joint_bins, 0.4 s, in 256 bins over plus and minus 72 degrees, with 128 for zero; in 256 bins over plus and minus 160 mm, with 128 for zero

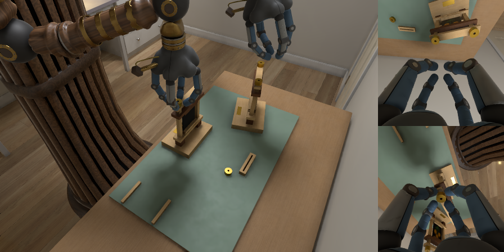R joints 19 -7 -42 115 -5 -109 -81, 445 -59 235, 0 0 -100, -20 98 0, 31, tips 0 -25 179, 26 0 179, 0 25 178, -25 0 179. L joints 58 40 -93 110 27 -85 -3, 673 160 329, 39 -6 -92, -59 75 -29, 26, tips 0 23 178, 23 0 179, 0 -23 179, -23 0 179. Torso joints 692. Base. Camera 714 -577 720, -29 64 -72, 92 40 -2

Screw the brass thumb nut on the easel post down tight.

124 129 132 128 129 127 54 40 128 128 128 128 128 128 128 128 128 128 128 128 128 128 128 128 128 128 128 35 128 128 128 128 128 128 128 128 128 128 128 128 128 128 128 128
